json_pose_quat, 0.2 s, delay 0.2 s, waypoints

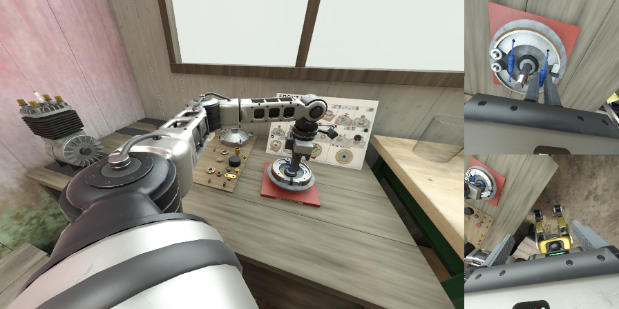R 340 25 488, 0 0 -100, 0 -100 0, 110. L 483 331 107, 0 0 -100, -71 -71 0, 10. Base. Head 60 35. Camera 85 76 450, 42 71 -57, 86 -51 0
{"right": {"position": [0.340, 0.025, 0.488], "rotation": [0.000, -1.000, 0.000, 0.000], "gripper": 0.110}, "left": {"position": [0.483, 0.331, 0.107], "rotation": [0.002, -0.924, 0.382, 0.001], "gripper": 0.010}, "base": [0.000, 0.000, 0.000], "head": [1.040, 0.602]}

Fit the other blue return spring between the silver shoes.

{"left": {"position": [0.483, 0.331, 0.094], "rotation": [0.002, -0.924, 0.383, 0.000], "gripper": 0.000}, "head": [1.038, 0.601]}
